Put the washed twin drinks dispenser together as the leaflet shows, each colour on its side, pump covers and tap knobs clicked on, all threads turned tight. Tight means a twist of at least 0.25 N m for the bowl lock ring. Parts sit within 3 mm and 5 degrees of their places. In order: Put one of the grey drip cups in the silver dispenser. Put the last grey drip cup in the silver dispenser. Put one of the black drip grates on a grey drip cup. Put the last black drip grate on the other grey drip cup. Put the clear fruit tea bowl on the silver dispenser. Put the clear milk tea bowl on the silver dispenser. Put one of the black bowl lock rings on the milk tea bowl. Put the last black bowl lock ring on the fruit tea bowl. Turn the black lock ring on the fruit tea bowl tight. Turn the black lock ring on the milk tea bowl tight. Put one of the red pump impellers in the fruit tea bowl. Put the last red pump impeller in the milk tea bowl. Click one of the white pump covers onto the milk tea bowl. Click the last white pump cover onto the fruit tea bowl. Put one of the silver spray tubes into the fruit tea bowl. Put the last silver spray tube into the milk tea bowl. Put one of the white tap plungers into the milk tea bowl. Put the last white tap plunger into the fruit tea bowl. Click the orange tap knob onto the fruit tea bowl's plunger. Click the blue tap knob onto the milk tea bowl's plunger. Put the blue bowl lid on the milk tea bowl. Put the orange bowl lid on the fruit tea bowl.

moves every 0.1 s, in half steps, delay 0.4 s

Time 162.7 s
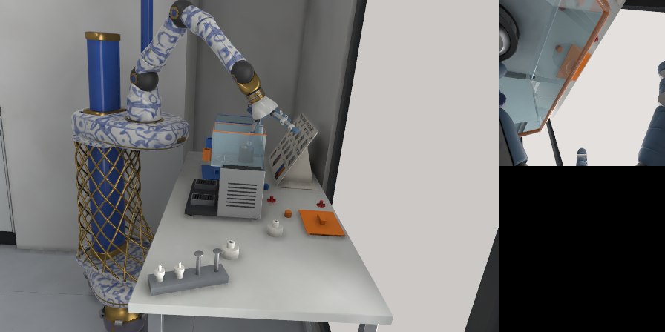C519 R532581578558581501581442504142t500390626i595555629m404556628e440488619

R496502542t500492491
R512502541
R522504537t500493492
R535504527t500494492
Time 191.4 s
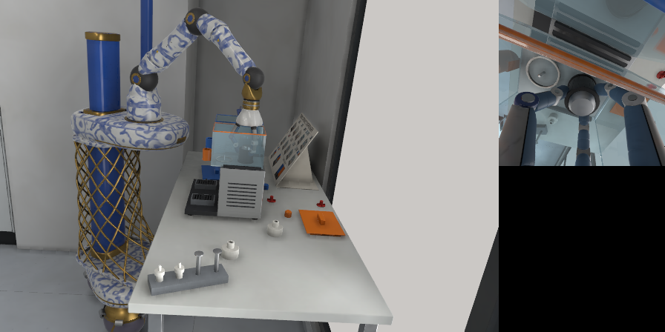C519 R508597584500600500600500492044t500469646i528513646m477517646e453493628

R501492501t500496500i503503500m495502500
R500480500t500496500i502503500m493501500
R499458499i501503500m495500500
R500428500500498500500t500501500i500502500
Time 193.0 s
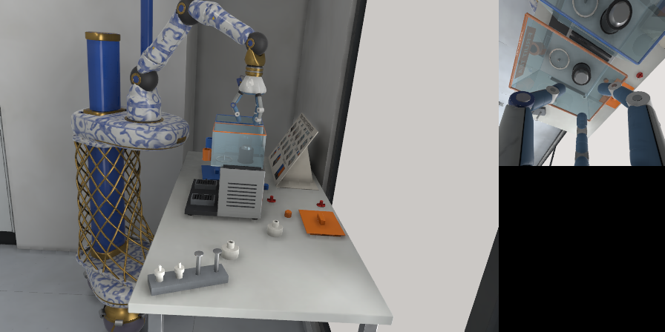C519 R508569584500600499600500502057t500463646i532518647m468518646e445486632

B533523500
B535525500
B535524500
B532522500
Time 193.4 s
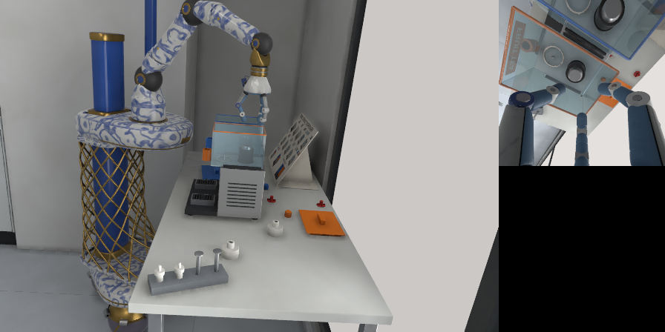C519 R516569585500600500600500502057t500463646i532518647m468518646e454486633

B525518500
B516512499
B508505500
hold
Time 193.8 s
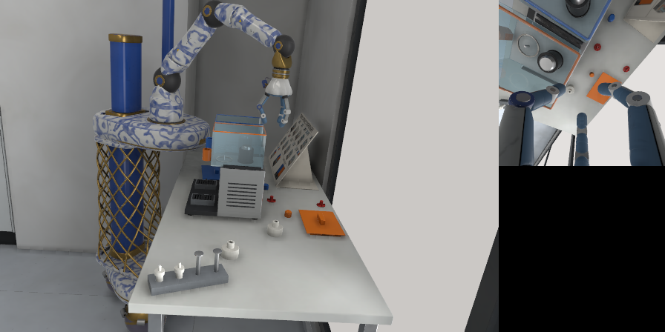C519 R535569588500600500600500502057t500463646i532518647m468518646e472486635

hold
hold
hold
hold
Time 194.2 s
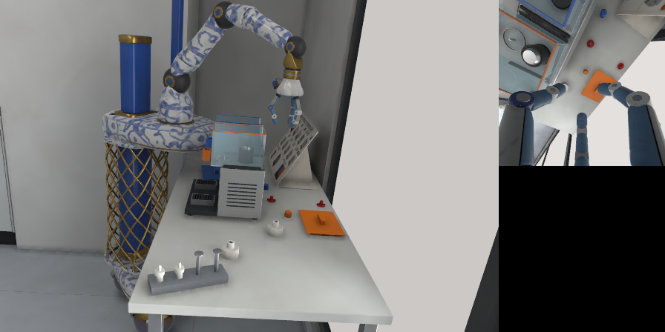C519 R540569588500600500600500502057t500463646i532518647m468518646e477486636

hold
R503506503500502500500t500505500i495498500m504498500
R506518509500508500500t500510500i490495500m509495500
R511544517499516501500t500512500i489494500m510494500
R517568526499526501500t500511500i490494500m510494500
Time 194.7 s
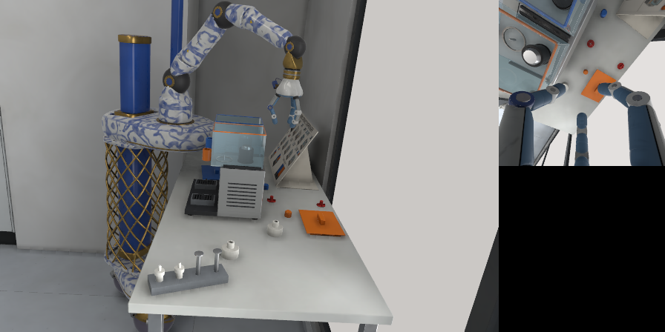C519 R540569588500600500600500502057t500463646i532518647m468518646e477486636

R519592537500532503500t500505500i495497500m504498500
R513608543499538504500t500504500i497498500m504498500
R506616544499540504500t500503499i495497498m504497499
R499616545499538504500t500511496i486492493m513492494
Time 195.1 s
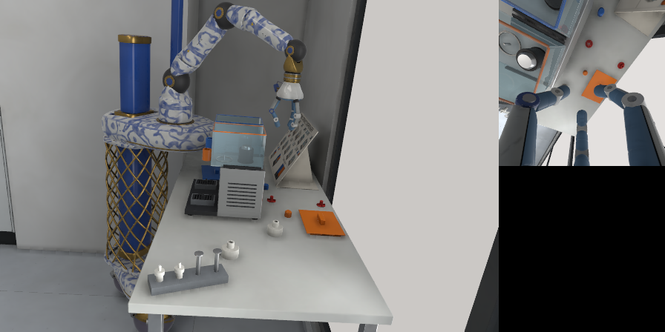C519 R541576591499600499600501494037t500474647i523513647m477514646e481488637

R492616544500536506500t500501500i498499499m501499500
R487610541501534504500t500497502i504502502
R484602538500532503500
R484588532500528503500
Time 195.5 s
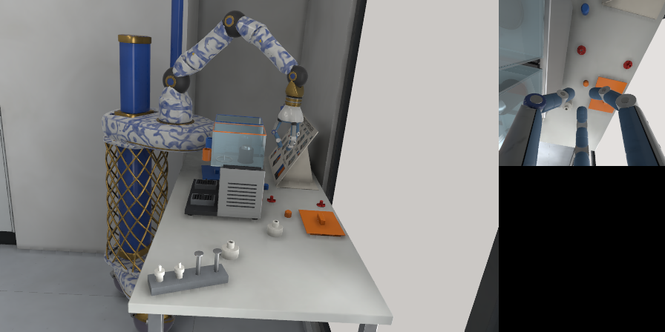C519 R544600600495600500594504466023t500480646i516509646m482510646e491496640

R484568524500520500500t500499500
R487546515500514500500
R490526510500508500500
R494510506
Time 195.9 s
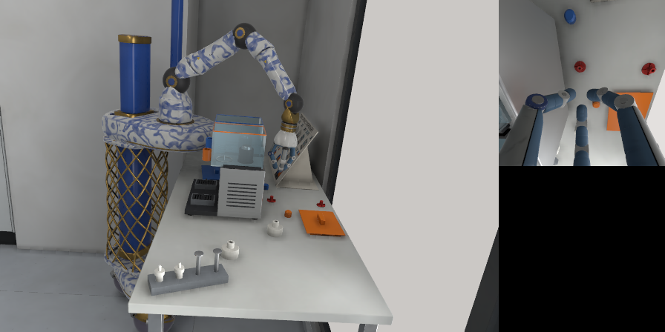C519 R541624609492600501582508443023t500480647i517509646m483510646e499506641

R496502501
hold
hold
hold
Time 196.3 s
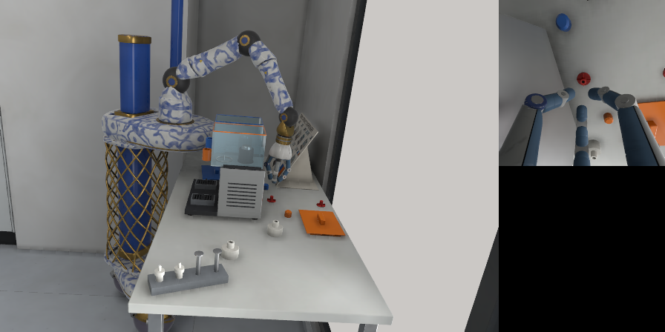C519 R539633612491600502576508436024t500479647i517510647m483510646e501509641

hold
R500510500
R500526500501502499500
R499548499
R499562496e523546492
